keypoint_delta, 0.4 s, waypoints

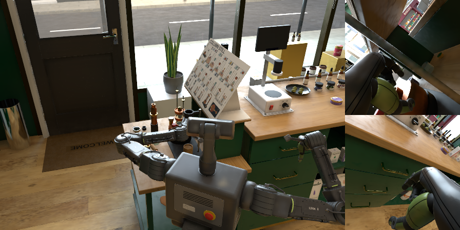R 607 898 1168, 5 98 17, 26 -17 95, 40, tips 15 9 124, 15 85 125, 6 43 74, -10 40 66, -22 40 60. L 99 944 1465, 1 77 64, -42 58 -69, 32, tips 15 -14 124, 15 -79 125, 7 -44 74, -10 -40 66, -21 -39 60. Base. Camera 1074, 0 50 86, 100 1 0

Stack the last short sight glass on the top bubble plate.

R500500500499501496501499504t500499500i500500500m500500500r500500500l500500500 L530509545526449566557431526t500500500i500500500m500500500r500500499l501500499
